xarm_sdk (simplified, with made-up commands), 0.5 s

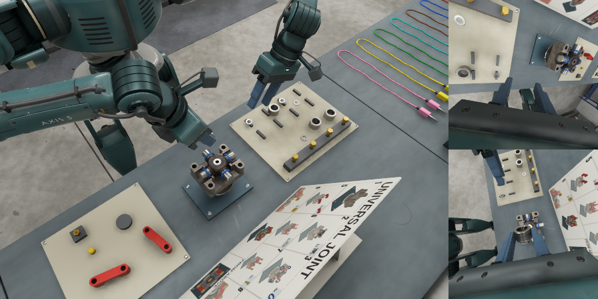R 460 -19 239, 1 47 -88, 100 0 1, 34. L 418 183 160, -1 -43 -90, -1 -90 43, 45. Base. Camera 761 -211 716, -43 35 -83, 62 78 1
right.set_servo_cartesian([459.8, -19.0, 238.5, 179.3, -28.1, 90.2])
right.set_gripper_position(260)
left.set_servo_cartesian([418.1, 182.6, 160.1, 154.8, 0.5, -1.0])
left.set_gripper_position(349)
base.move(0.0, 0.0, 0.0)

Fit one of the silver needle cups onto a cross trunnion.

right.set_servo_cartesian([475.5, -67.4, 150.9, 179.5, -3.9, 90.1])
right.set_gripper_position(215)
left.set_servo_cartesian([388.2, 272.7, 77.2, 174.8, 0.4, -0.8])
